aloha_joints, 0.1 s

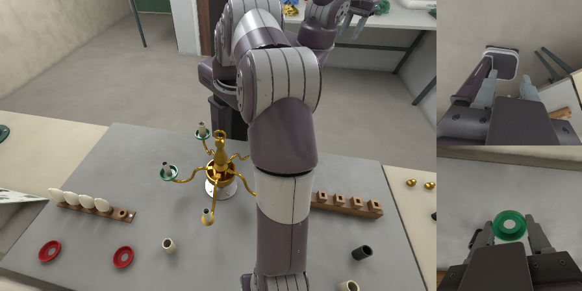R joints 33 61 20 66 0 33 2, 463 -451 93, 0 -1 -100, -57 -82 0, 55. L joints 87 -19 37 124 0 38 0, 73 411 330, 0 0 -100, 100 -5 0, 42. Torso joints 830. Base. Camera 445 -539 670, -52 38 -76, 61 79 -3
[1.515, -0.326, 0.647, 2.169, -0.005, 0.655, 0.007, 0.45, 0.575, 1.064, 0.352, 1.143, -0.007, 0.578, 0.037, 0.59, 0.830, 0.000, 0.000, 0.000]

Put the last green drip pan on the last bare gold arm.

[1.513, -0.326, 0.647, 2.168, -0.004, 0.656, 0.007, 0.45, 0.645, 0.834, 0.432, 1.364, -0.005, 0.520, 0.062, 0.48, 0.830, 0.000, 0.000, 0.000]
